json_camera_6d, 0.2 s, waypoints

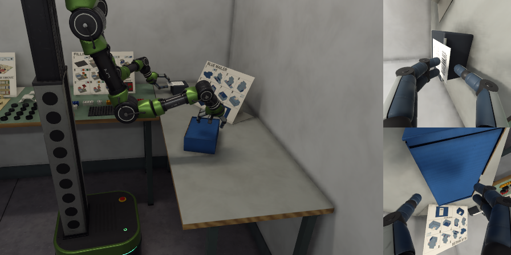R 94 -25 1525, -13 50 85, -95 -30 3, 98, tips 0 -58 145, 12 57 147, -12 57 147. L -173 -313 2186, 87 28 41, -43 84 32, 26, tips 0 22 146, 12 -21 147, -12 -21 146. Base. Camera 1613, 4 -89 -46
{"right": {"position": [0.094, -0.025, 1.525], "rotation": [-0.266, 0.812, -0.519, -0.955, -0.295, 0.027], "gripper": 0.098, "thumb": [0.000, -0.058, 0.145], "index": [0.012, 0.057, 0.147], "middle": [-0.012, 0.057, 0.147]}, "left": {"position": [-0.173, -0.313, 2.186], "rotation": [0.251, 0.454, -0.855, -0.426, 0.845, 0.324], "gripper": 0.026, "thumb": [0.000, 0.022, 0.146], "index": [0.012, -0.021, 0.147], "middle": [-0.012, -0.021, 0.146]}, "base": [0.000, 0.000, 0.000]}

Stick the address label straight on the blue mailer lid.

{"right": {"position": [0.093, -0.025, 1.525], "rotation": [-0.270, 0.813, -0.516, -0.953, -0.301, 0.024], "gripper": 0.098, "thumb": [0.000, -0.059, 0.145], "index": [0.012, 0.056, 0.147], "middle": [-0.012, 0.056, 0.147]}, "left": {"position": [-0.167, -0.313, 2.187], "rotation": [0.252, 0.454, -0.855, -0.427, 0.845, 0.323], "gripper": 0.026, "thumb": [0.000, 0.022, 0.146], "index": [0.012, -0.021, 0.147], "middle": [-0.012, -0.021, 0.146]}, "base": [0.000, 0.001, 0.001]}
